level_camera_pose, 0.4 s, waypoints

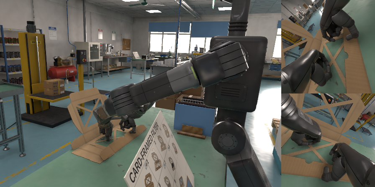R -60 482 1044, -7 98 -16, -73 6 68, 28, tips 16 17 106, 16 76 107, 6 44 74, -10 40 66, -22 39 60. L -154 506 992, 0 100 1, 3 1 -100, 0, tips 18 -39 105, 20 -50 106, 7 -45 62, -10 -42 56, -22 -41 51. Base. Camera 502, 1 23 97, 100 -4 0
R485621511493598484427506568028t500500500i500500500m500500500r500500500l500500500 L462627498500600501503501400000t500500500i500500500m500500500r500500500l500500500 B500500500

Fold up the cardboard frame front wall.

R487620510500599484426511566027t501499499r499500500l501500500 L462629497501600500503500400000t501495499i500503500m500500501
